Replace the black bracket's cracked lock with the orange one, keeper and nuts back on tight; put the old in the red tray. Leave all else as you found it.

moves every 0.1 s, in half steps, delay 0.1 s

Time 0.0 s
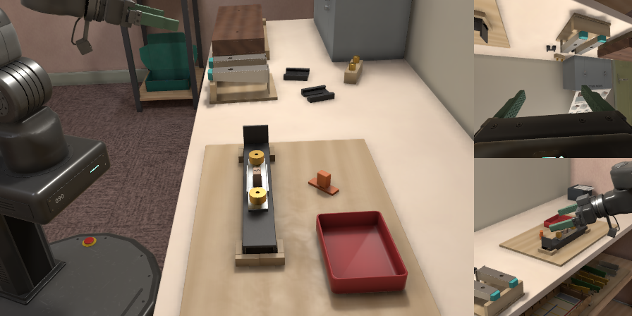C533 R461562477587536533463506593110e335493491

hold
R504502496498500500500
R507504491492498501500
R514510480482494504500
R521516468473490507500
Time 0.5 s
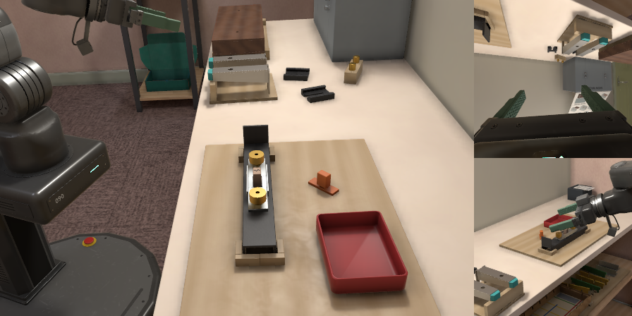C533 R462563475586540532461512591110e338492490

R527520457465486508500
R533524448459482509500
R536528444455480511500
R536528442453478511500
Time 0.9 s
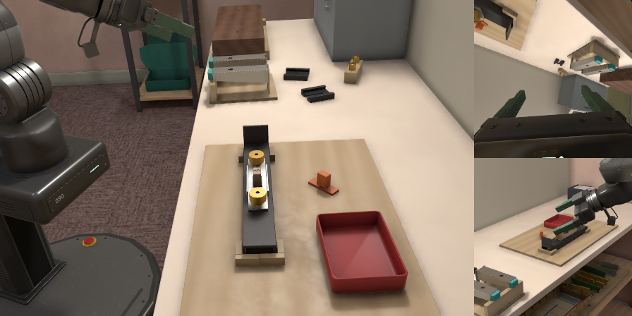C533 R468567465580552529450532580110e347489487

R534526442453476511500
R534526442455474513500
R534526442455474513500
R534526442455474513500
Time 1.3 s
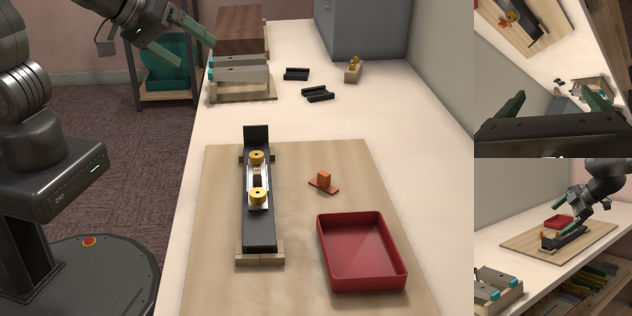C533 R475573452569569523432550554110e362487481

R534524444457472513500
R534524444459472512500
R532524444459472514500
R530524444459472514500
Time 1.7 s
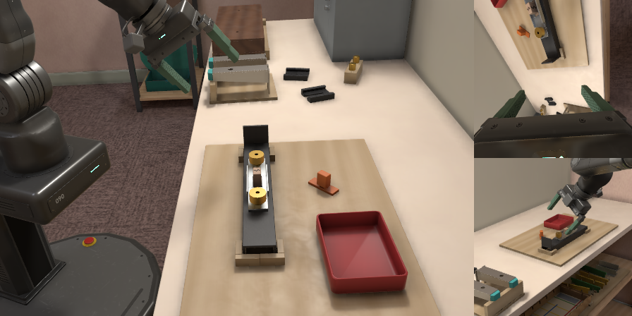C533 R484579438556582510417554516110e380487474

R530524444461472514500
R530522444464472516500
R530522446464472518500
R529522449464474518500
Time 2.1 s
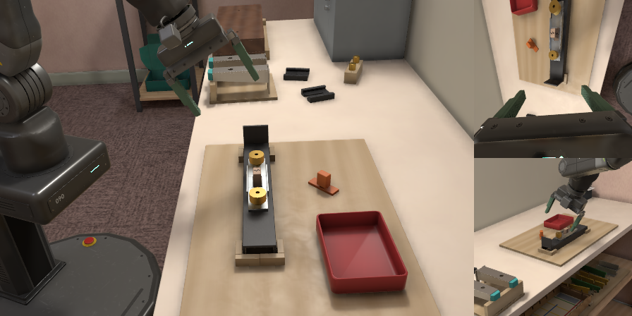C533 R490584427545589499412545486110e390489471

R525518453467476516500
R522514459473478513500
R515510470481484510500
R508508481489490505500
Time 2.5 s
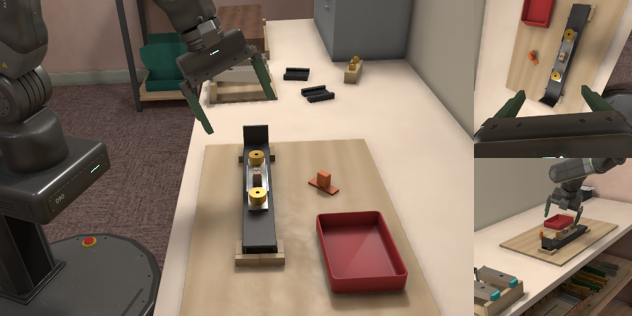C533 R496588417535592485412527460110e403493467

R503502492494494503500
R500500496
hold
hold
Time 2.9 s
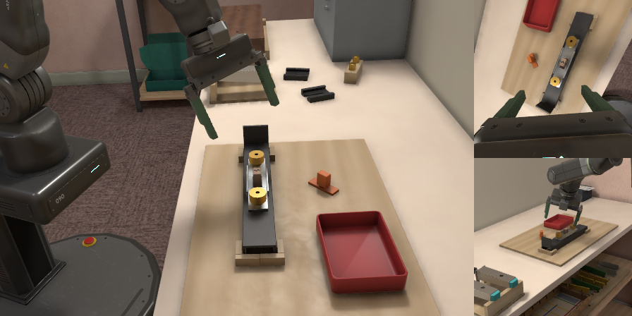C533 R496589415534592484413525457110e404493466

R498498502
hold
hold
R496496502
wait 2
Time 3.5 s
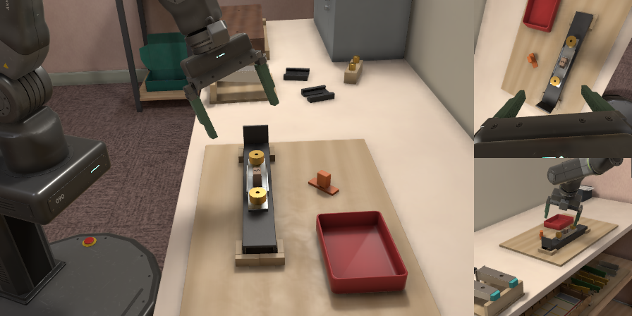C533 R496589415535592484413525458110e404493466

hold
R500502500504510502460
R500504500510524501460
R504508498516542502460
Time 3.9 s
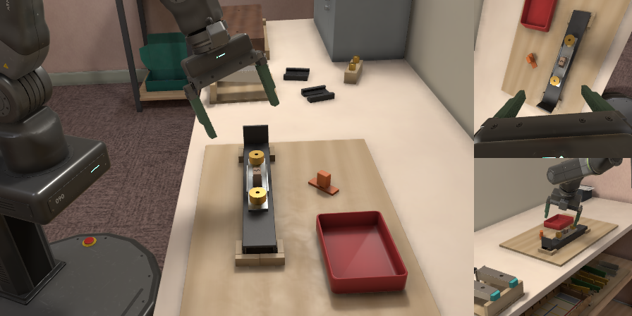C533 R496589415533593484411525463110e405493466

R506510495523558504460
R506516495527568505460
R506514495527572507472
R506514495525574509500
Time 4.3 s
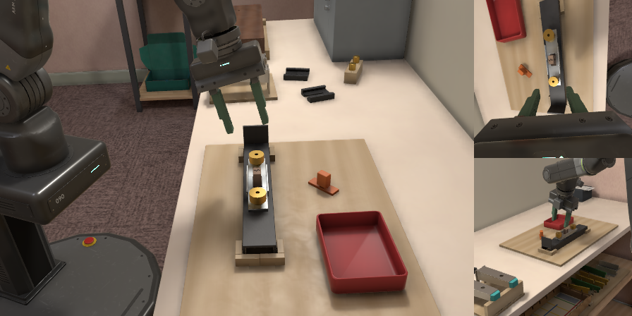C533 R498592415523597488404525511042e410496464

R508514495523576510500
R506514495519576510500
R506514495515576512500
R506514495513574513500
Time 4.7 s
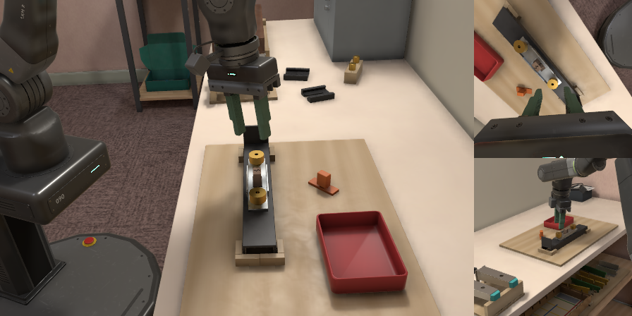C533 R499595413510599495425511565042e419500461

R506514495511568511500
R502508498507550509500
R500504498503532506500
R500500500502516502500
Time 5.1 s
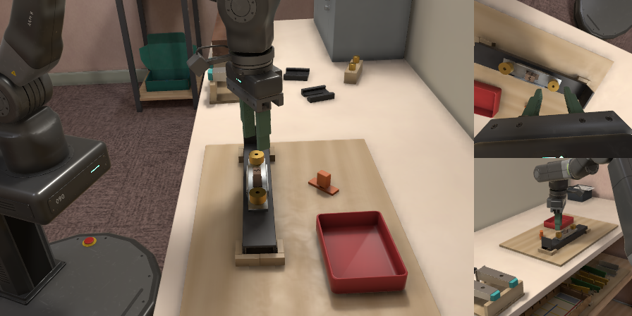C533 R501598412500600499462501593042e426506457

hold
hold
hold
R498502500
R498508500
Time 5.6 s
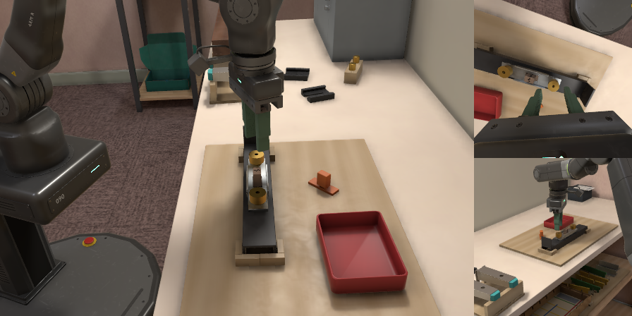C533 R501598412500600500464500593042e427506457

R498516502
R498522502500502502500
R496524502
R496524502500502500500
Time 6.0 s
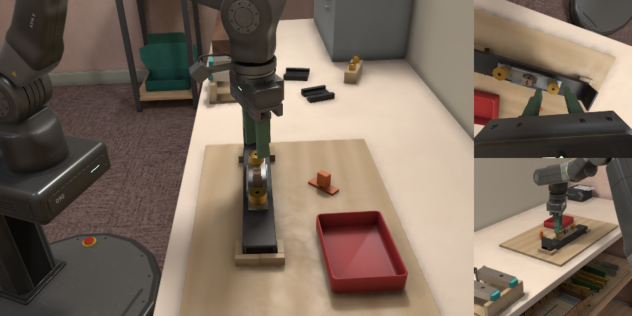C533 R501602412500600500465500594042e428507457

R498518502
R498510500
hold
hold
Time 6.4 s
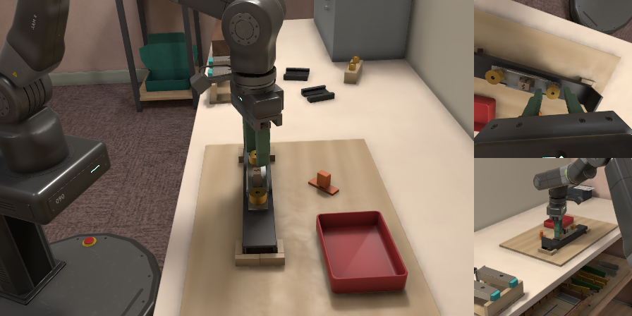C533 R501606413500600500465500594042e429508456

hold
R498498502498500500460
R498498502498500500460
R498498500500500500460
R498500500500500500460
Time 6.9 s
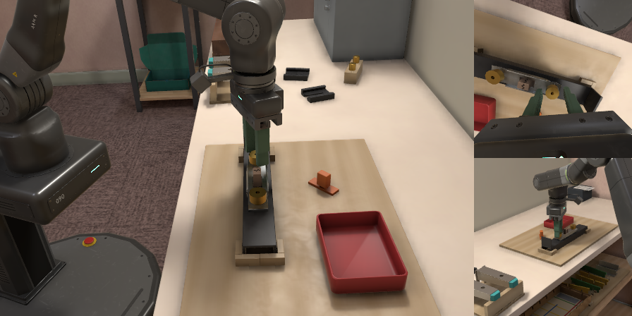C533 R500606413500600499465500594029e429507457

R498500500
hold
R498500500500490500500
R498500500500472500500
R498500500500444500500
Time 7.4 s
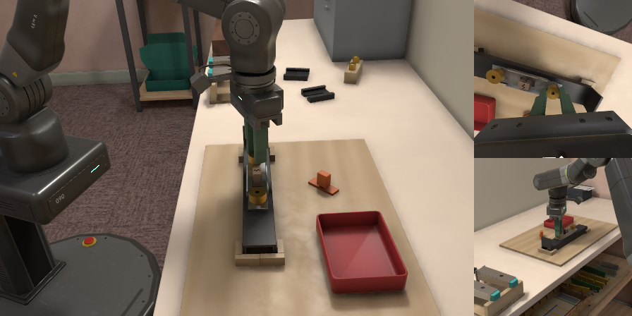C533 R501606413500600500463500593024e429507456

R498500500500414500500
R498500500502396500500
R498500500502390500500
R498500500502390500500
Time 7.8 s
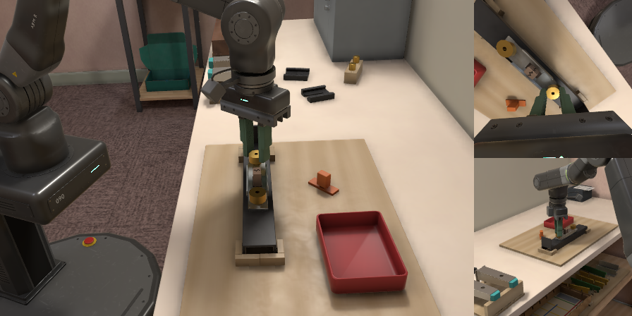C533 R500606413500600499412500547024e429507457

R498500500500390502500
R498500500500390502500
R498500500500390502500
R498500500500390502500
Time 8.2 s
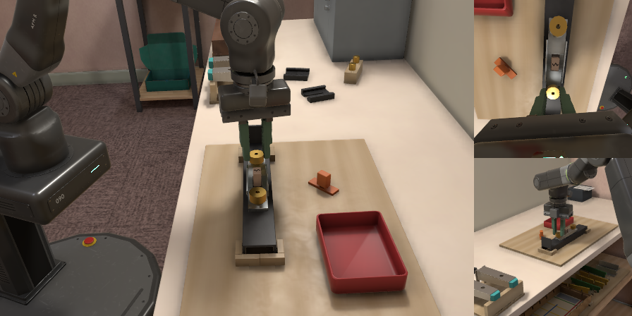C533 R500606413500600500403500476024e429507457

R498500500500390502500
R498500500500392502500
R498500500500392502500
R498500500500390500500
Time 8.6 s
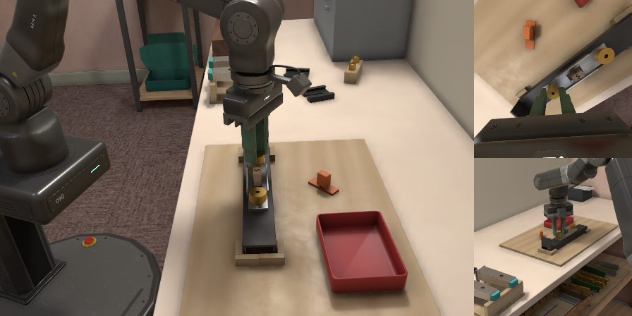C533 R500606413500600500452500412024e429507456

R498500500500390500500
R500500500498390502500
R500498500498390502500
R500500500498390500500
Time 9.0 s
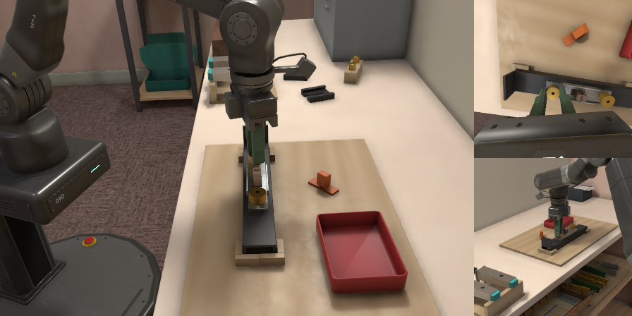C533 R500606413500600500533500406024e429507456

R498500500498390500500
R500498500498390500500
R500498500500390500500
R500498500500390500500
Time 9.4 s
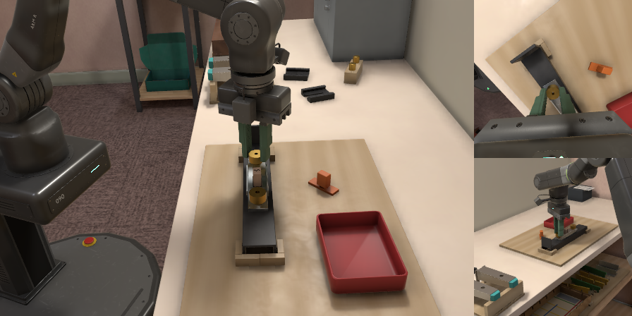C533 R500606413500600500596500471024e429508456

R500498500500390500500
R498498500500390500500
R498498500500390500500
R498498500500406500500
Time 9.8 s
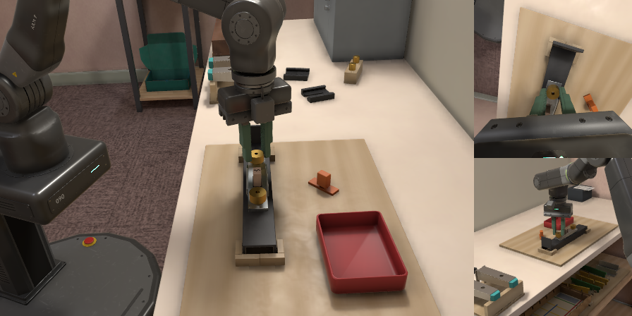C533 R500606413500600500585500552024e429507456

R498498500500432500500
R498498500500458500500
hold
hold
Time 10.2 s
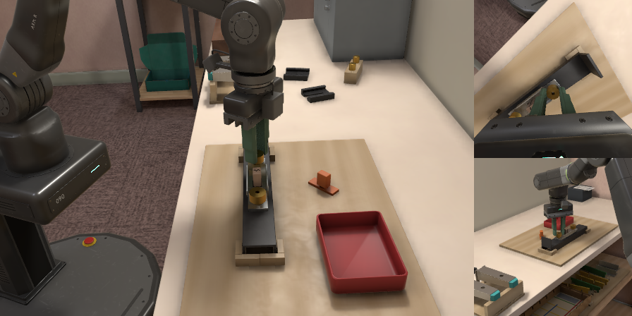C533 R501606413500600500554500584024e429507456

R498498500500500500500
hold
hold
R498498500500500500511
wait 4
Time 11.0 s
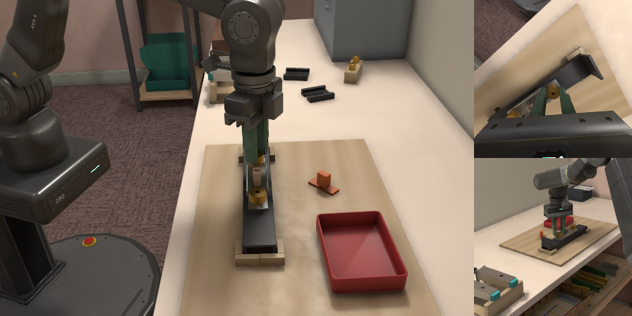C533 R500605413500600500554500584035e429507456

hold
R498500502500514500500
R498498502500540500500
R498498500500568500500
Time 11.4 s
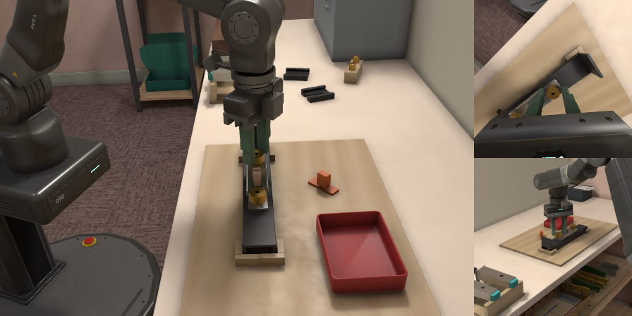C533 R500606413500600500561500580035e429507456

R500496500500592500500
R500496500500606500500
R498496500498610500500
R498498500498610500500
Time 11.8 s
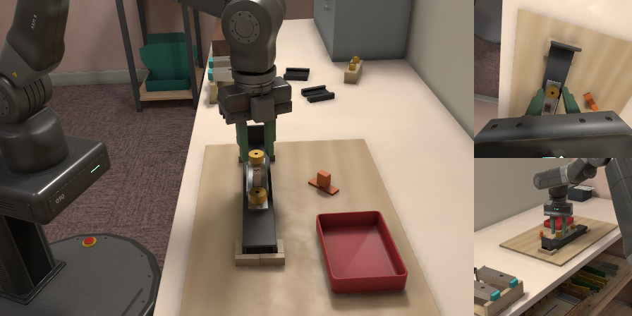C533 R500605412499600500599501510035e429507456

R498498502500608498500
R498498502500608498500
R498498500500610500500
R498500500500610500500
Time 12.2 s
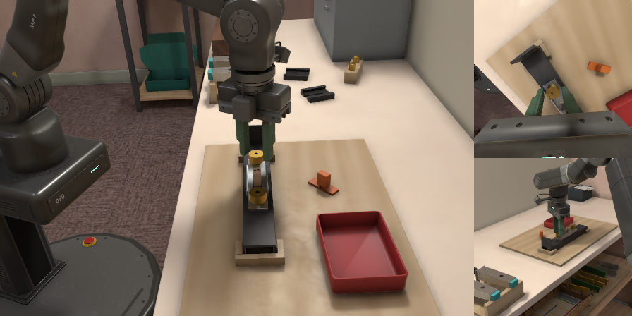C533 R500605413500600500581500442035e428507456

R498500500500610500500
R498498500500610500500
R498498500500610500500
R498498500500610500500
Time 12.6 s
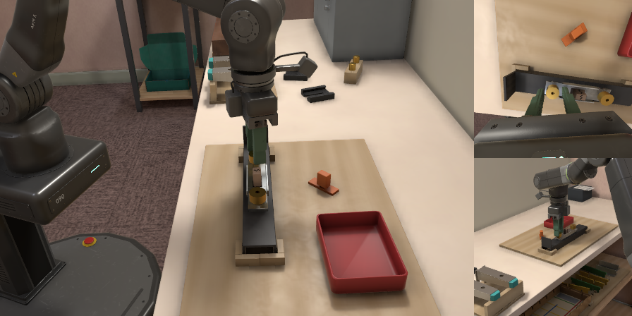C533 R500605413500600500511500401035e429507456

R498498502500610500500
R500498502500608500500
R500498500500608500500
R498500500498610500500
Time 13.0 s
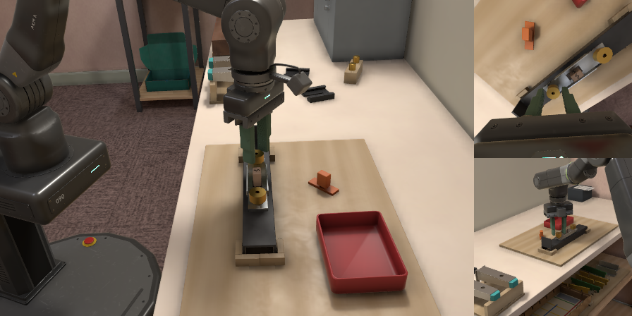C533 R501605413500600500426500432035e429507456

R498500500498610500500
R498498502500610498500
R498498500500610498500
R498498500500610500500
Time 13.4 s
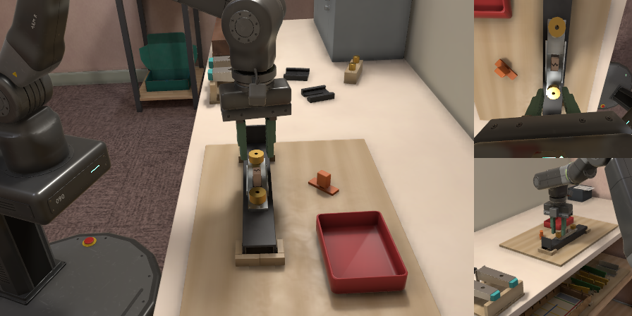C533 R501605413500600500400500499035e429507456

R498500500500610500500
R498500500500610500500
R498500500498610500500
R498500502498598500500
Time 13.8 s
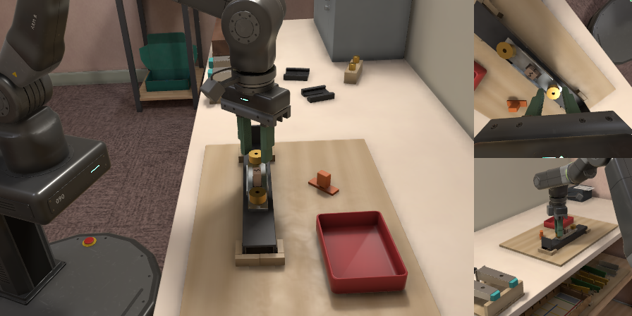C533 R500605412499600500433499574035e429507456

R498500502500580498500
R498500500500552498500
R498500500500522500500
R500498500500506500500
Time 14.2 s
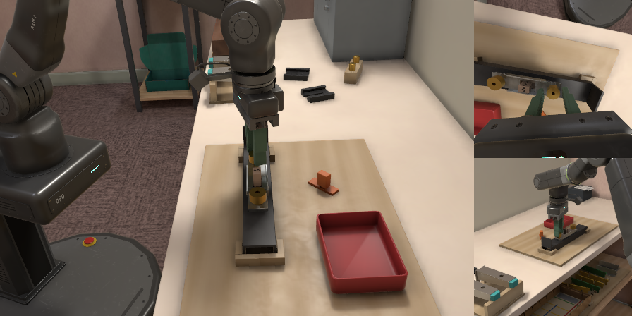C533 R500606413500600500477500597035e429507456

R500498500
hold
hold
R498498502500500500485
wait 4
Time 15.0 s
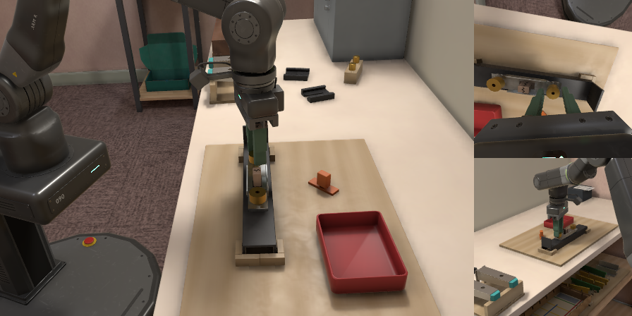C533 R501605413500600500479500598025e429508456

hold
R498498500500494500500
R498498500500472500494
R498498500500446500500
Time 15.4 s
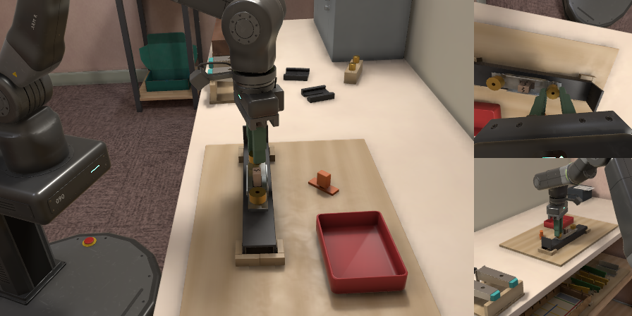C533 R501605413500600500470500595024e429507456

R498498500500418500500
R498498500500400500500
R498498500500392500500
R498498500500390500500
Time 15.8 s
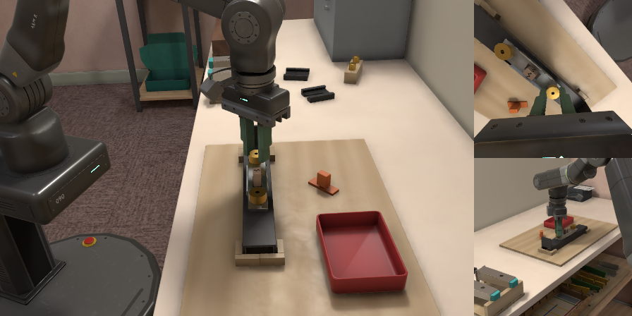C533 R501605413500600500421500561024e429507456

R498498500500390500500
R498498500500390500500
R498498500500392500500
R498498500500392502500
